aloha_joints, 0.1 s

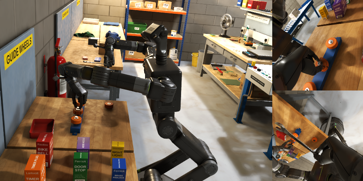R joints 58 100 -45 105 -30 86 -82, 337 -333 225, -1 100 0, 0 0 -100, 0, tips 16 39 123, 17 50 125, 6 45 63, -10 43 56, -22 42 51. L joints 108 1 -110 57 121 -115 -162, 490 55 82, 0 0 -100, 81 -58 0, 6, tips 15 -31 125, 15 -61 126, 6 -43 74, -10 -40 66, -22 -39 59. Torso joints 214. Base. Camera 372 1543 782, -12 -92 -36, -99 10 10
[1.879, 0.017, -1.912, 0.993, 2.112, -2.014, -2.824, 0.07, 0.015, -0.031, 0.125, 0.015, -0.061, 0.126, 0.006, -0.043, 0.074, -0.010, -0.040, 0.066, -0.022, -0.039, 0.059, 1.012, 1.741, -0.789, 1.838, -0.526, 1.507, -1.426, 0.00, 0.016, 0.039, 0.123, 0.017, 0.050, 0.125, 0.006, 0.045, 0.063, -0.010, 0.043, 0.056, -0.022, 0.042, 0.051, 0.214, 0.000, 0.000, 0.000]

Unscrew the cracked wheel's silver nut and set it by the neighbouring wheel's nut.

[1.879, 0.015, -1.914, 1.001, 2.100, -2.009, -2.833, 0.00, 0.015, -0.036, 0.125, 0.016, -0.056, 0.126, 0.006, -0.044, 0.073, -0.010, -0.040, 0.066, -0.021, -0.039, 0.059, 1.012, 1.741, -0.789, 1.838, -0.527, 1.506, -1.426, 0.00, 0.018, 0.068, 0.108, 0.023, 0.020, 0.108, 0.006, 0.044, 0.063, -0.010, 0.042, 0.056, -0.022, 0.042, 0.051, 0.214, 0.000, 0.000, 0.000]
